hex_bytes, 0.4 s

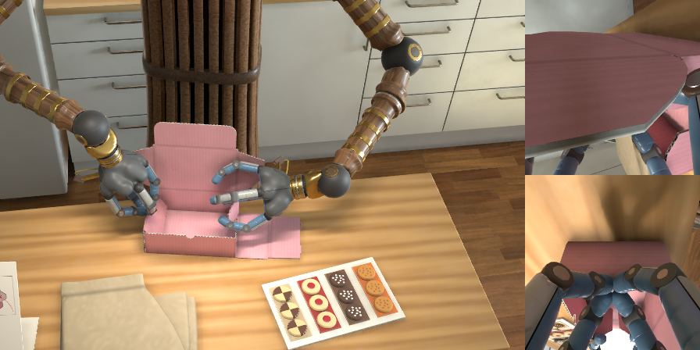R -224 1424 1271, 38 93 -1, 68 -27 68, 4, tips 0 -11 172, 13 0 173, -2 13 174, -13 2 174. L -33 1391 1278, -95 30 2, 24 71 66, 78, tips 0 49 179, 49 0 179, -1 -49 179, -49 0 179. Base. Camera 2365, 3 71 70, 100 -5 0

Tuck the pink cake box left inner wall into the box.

7F87F9808800800800FFF80082B7E67CA7FC7D88007D77D98398027D685F6DA7867FD8008429D08007AF8057C18007F281383C7F98E279E800800800800
